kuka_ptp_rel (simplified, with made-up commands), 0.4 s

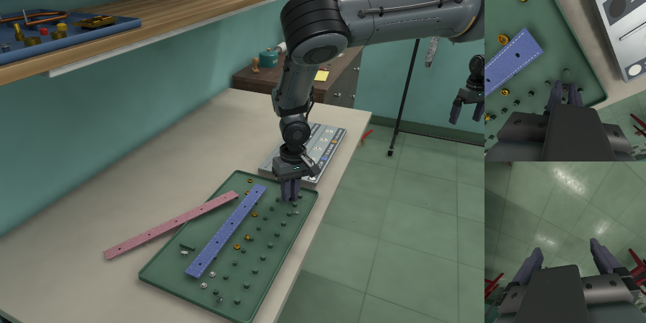R joints 17 1 3 84 -1 -101 -2, 527 -268 46, 0 0 -100, 0 -100 0, 94. L joints 31 89 -76 104 -45 -11 106, 259 525 19, 0 0 -100, 10 -99 0, 16. Torso joints 481. Base. Camera -502 835 627, 83 -19 -52, -23 -97 -1

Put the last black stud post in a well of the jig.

L: PTP_REL {A1 0.58, A2 1.53, A3 0.84, A4 1.66, A5 -1.40, A6 0.38, A7 0.88}
L: GRIP(8.7)
